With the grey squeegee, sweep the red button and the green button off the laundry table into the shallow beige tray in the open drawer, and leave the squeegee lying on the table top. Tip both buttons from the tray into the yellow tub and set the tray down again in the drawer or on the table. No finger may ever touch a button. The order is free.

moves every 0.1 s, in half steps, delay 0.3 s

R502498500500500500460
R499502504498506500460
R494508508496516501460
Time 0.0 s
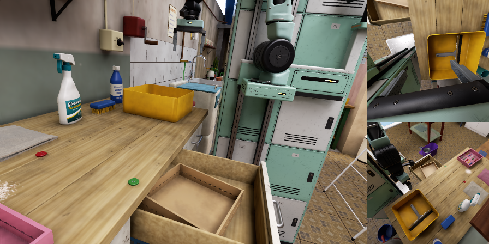C518 R504496486500600500402500518110e572398453

R483520516494532501500
R473530523493548504467
R464538531489562507500
R459540534489570507500
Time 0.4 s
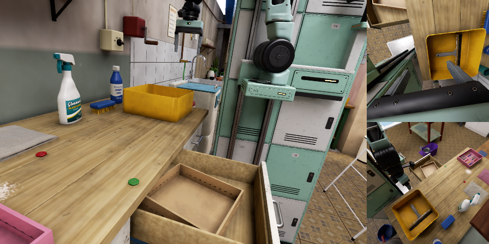C518 R503497487500600498403500525077e571398453

R457542537490572509500
R457544537490572511500
R458542539493572512500
R458540539493570512500
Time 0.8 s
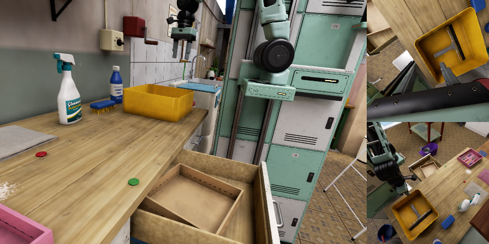C518 R495505493494600492423500564059e559400455

R458542539495570514500
R458542541497572515500
R458546541499572515500
R458554541499570515500
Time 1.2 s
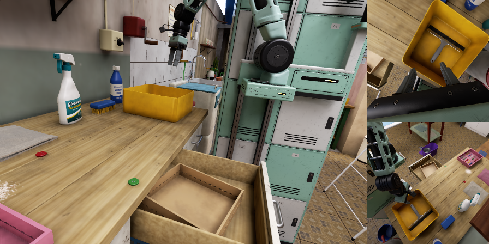C518 R486514501483598492463501593059e547405458

R464572537501562514500
R472592529503550512500
R482610521502534508500
R492618510501518504500
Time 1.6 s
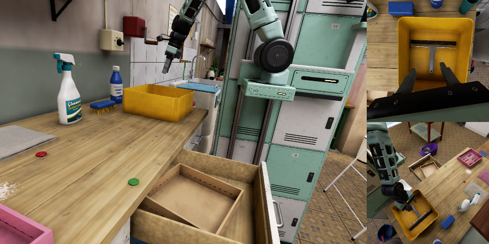C518 R477525509472596503512500599059e537410460

R499614504
R502606500e470556583
R504588499500500500500e475552570
R503566497e480542544
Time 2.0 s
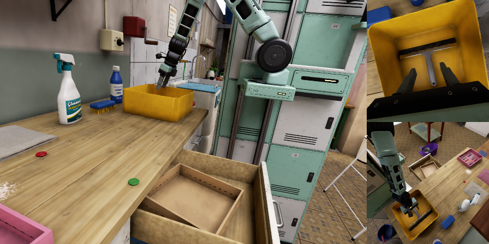C518 R473547513469595511534500594059e525420469

R502534500
hold
hold
hold
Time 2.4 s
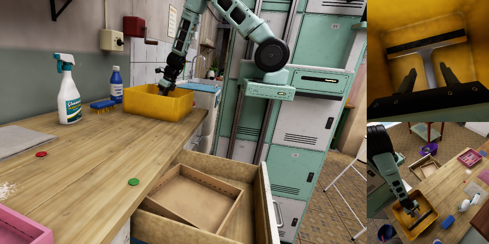C518 R474564513470595511534500594059e520430482

R502498500
R502500500
R502508500
R502518500
R502528500e463528474
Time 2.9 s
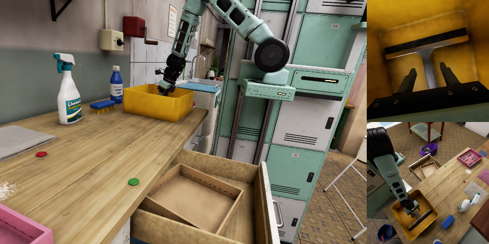C518 R474565513470595511534500594059e519432483

R502532500e456534461
R501530498e458532463
R502522501
hold
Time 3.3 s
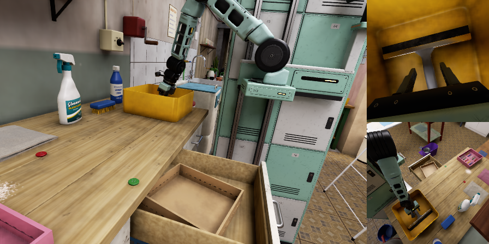C518 R474568513470595511534500594059e516435481

R502502501
R502498500500498502460
R502498500500498502460
R502500500500500500460
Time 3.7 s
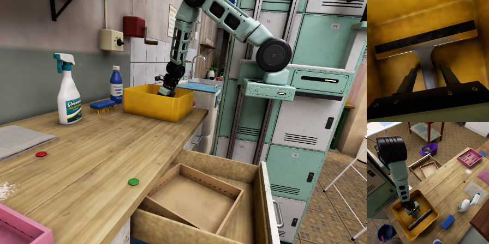C518 R474573513469595511534500594059e510440477

hold
R502498500500500500467
hold
hold
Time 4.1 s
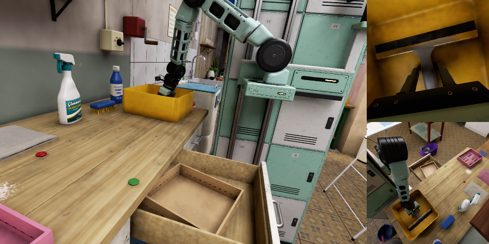C518 R474573513469594511533500594033e509440476

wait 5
R504498499
hold
hold
hold
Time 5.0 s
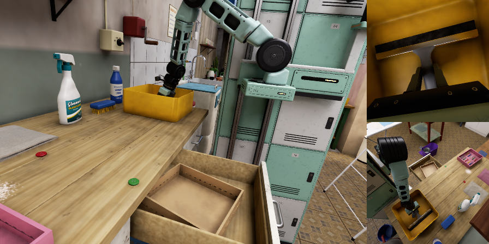C518 R474573513469594511533500594028e509440476

R502482500
R502462500e518472490
R502432501e529452477
R502412500e539440466
R502392501e547430456
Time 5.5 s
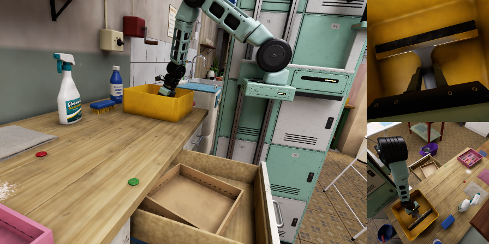C518 R474572513469594511533500594028e510439476

R501386498e546436442
R501384494e543444430
R496388484500500498500
R483410457499500494500
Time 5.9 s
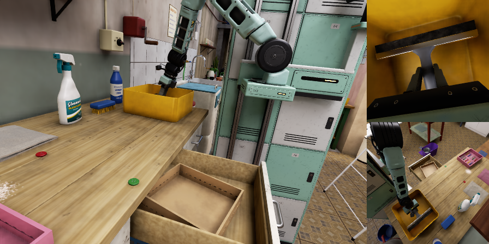C518 R474556513469594511533500594028e517428470

R471430429498498492500
R463460406496498491500
R459478399495498489500
R456488393495498489500
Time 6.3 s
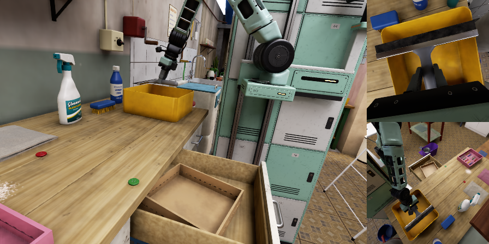C518 R473534509470595510533500594028e525418455

R457490395495498489500
R458490395495500489500e488524425
R457490395495500489500
R456490393495498489500
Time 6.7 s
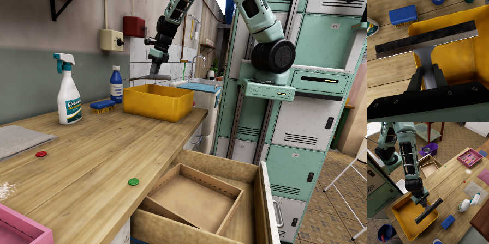C518 R464529489478597507531500595028e525418438

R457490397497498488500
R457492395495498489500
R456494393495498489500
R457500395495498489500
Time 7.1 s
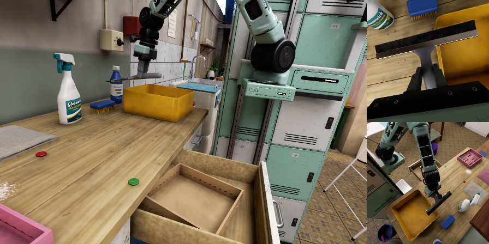C518 R455527467486599504531500595028e523423424

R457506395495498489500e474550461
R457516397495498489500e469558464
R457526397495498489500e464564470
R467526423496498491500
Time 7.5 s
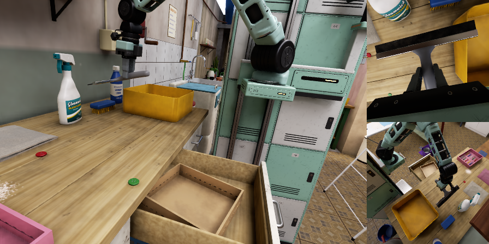C518 R446526446494600502530500595028e520430415

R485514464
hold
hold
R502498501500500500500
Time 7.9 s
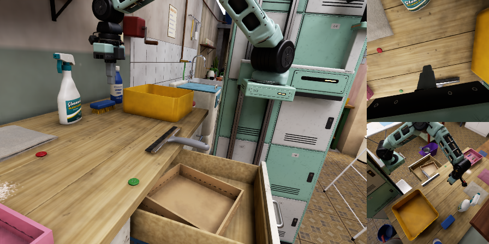C518 R437531426503600499529500596000e514442409

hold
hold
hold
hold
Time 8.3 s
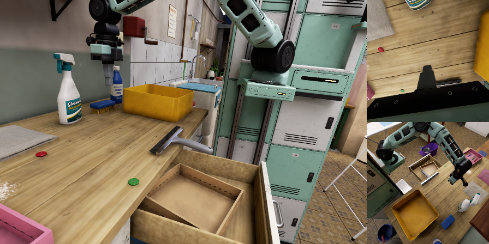C518 R437531425503600499529500596000e514443409

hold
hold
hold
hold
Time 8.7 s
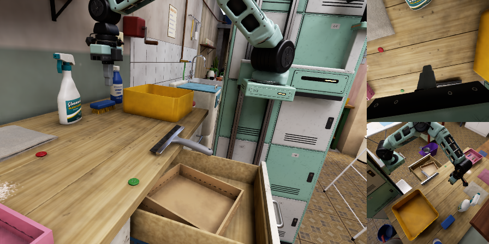C518 R437531425503600499529500596000e513443409

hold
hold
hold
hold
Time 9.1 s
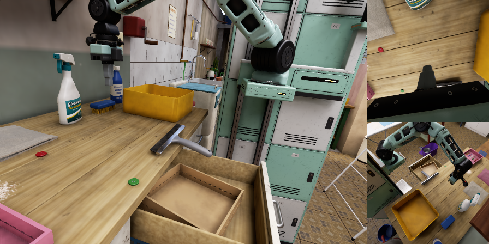C518 R437531425503600499529500596000e513443409

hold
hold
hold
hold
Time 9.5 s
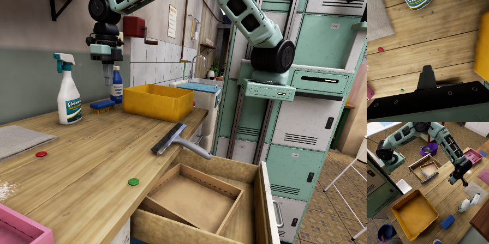C518 R437531425503600499529500596000e513443409

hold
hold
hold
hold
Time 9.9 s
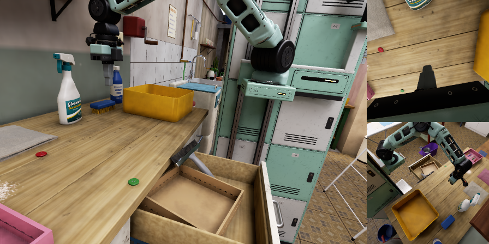C518 R437531425503600499529500596000e513443409

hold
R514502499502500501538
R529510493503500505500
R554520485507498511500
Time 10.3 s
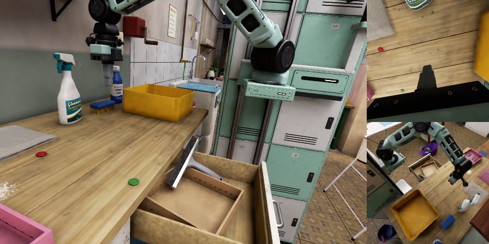C518 R437531425503600499529500596000e513443409

R572528481511498514500
R587536477514498515500
R593538476514500517500
R599540474514500517500
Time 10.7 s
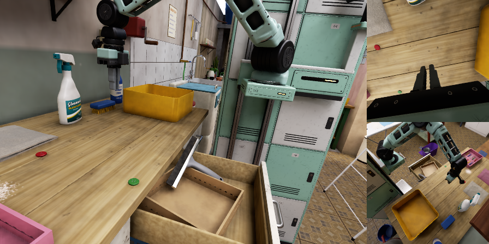C518 R444535423498600502528498596024e518439405

R598540472514498517500e579484444
R597540475514498517500
R598540472514498517500
R597538475514500517500
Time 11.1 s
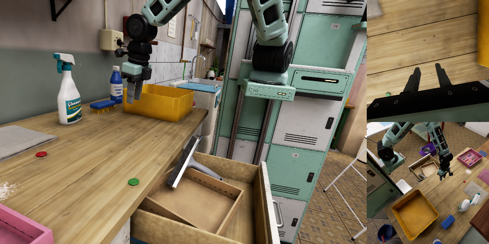C518 R462543418487598512528492596038e533432395

R596538473514500517500
R598540472514498517500
R596540473514498517500
R595538475514498517500
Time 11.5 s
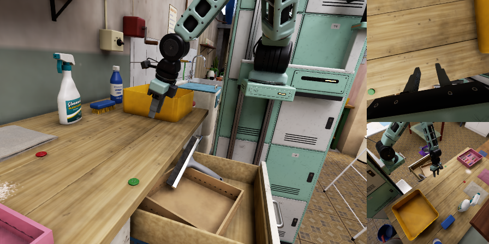C518 R482551413475594522529486595038e548431385

R596538473512498518500
R597538475512500518500
R597540475514500517500
R591546478514498517500
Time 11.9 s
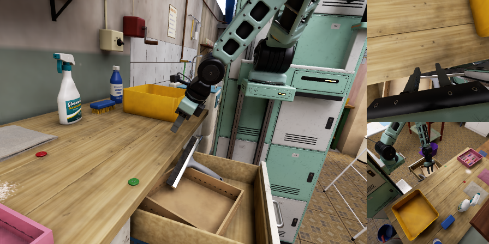C518 R501560407463588530529480594038e566437373

R583552486512498516500
R571562497509498512500
R559572505506500509500
R541576515503500505500
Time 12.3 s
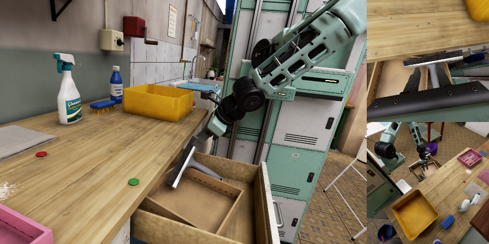C518 R520569402452579538531475592038e597455361

R528574522
R515558521
R510540516
R506520507
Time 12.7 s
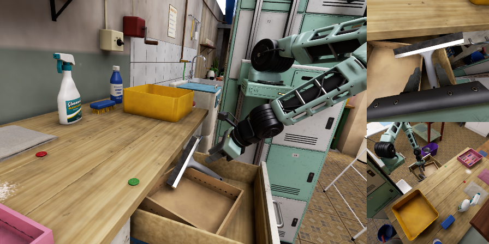C518 R530583404447574541533473591038e617476360

R503506503
R500498500500500500500
hold
hold
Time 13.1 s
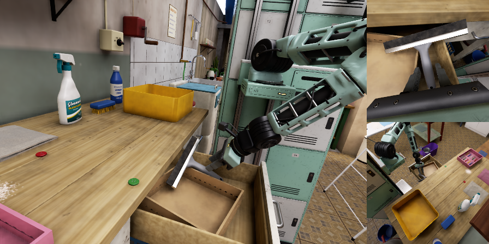C518 R532591406447575541532473591038e609480357

hold
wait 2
R501500504
hold
hold
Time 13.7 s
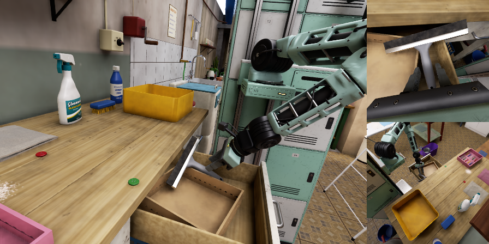C518 R532591406447575541533473591038e610480357

R500498502
hold
hold
R503508503
R503518505498500500500
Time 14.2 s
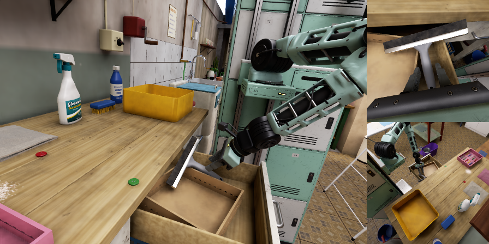C518 R532591406447575541532473591038e609480357

R503526505e446498488
R503528505496498501500e442502489
R502530508e453512491
R502530508e461518493
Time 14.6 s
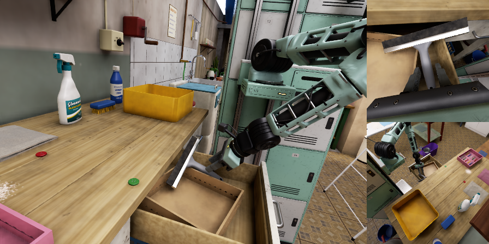C518 R532593407447575541532473591038e607481356

R500526508e468516493
R500520508
R499512506
hold
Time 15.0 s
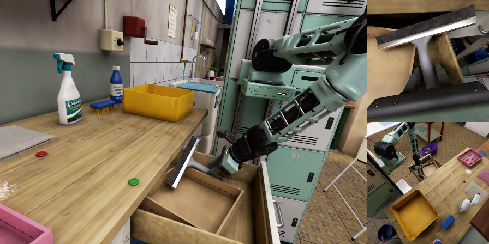C518 R532599408447575539532475591038e597482354

hold
R502498501500500500462
hold
hold
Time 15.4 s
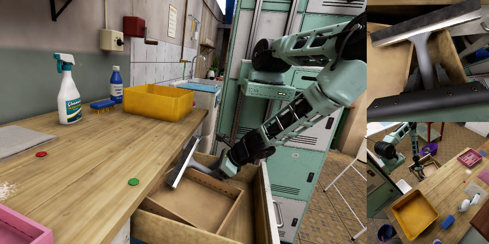C518 R532602409447575539532475591038e593485354

hold
hold
hold
hold
